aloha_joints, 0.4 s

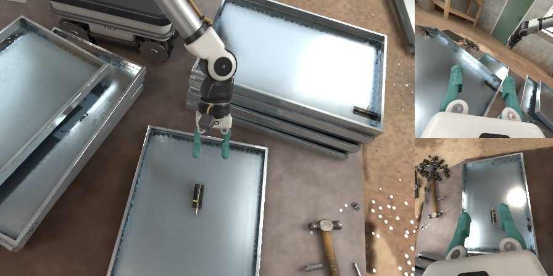R joints 68 102 49 50 49 -42 101, 436 -653 339, 15 -67 -73, -98 -21 0, 50. L joints -39 102 -19 82 -23 -98 -154, 418 -82 346, 41 -91 -7, -89 -41 20, 72. Torso joints 296. Camera 417 -914 941, 1 44 -90, 97 20 10
[-0.679, 1.785, -0.330, 1.435, -0.407, -1.708, -2.683, 1.00, 1.182, 1.783, 0.854, 0.873, 0.863, -0.734, 1.759, 0.69, 0.296]

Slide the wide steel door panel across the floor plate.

[-0.706, 1.674, -0.345, 1.576, -0.417, -1.743, -2.676, 1.00, 1.187, 1.786, 0.860, 0.874, 0.856, -0.735, 1.757, 0.69, 0.265]
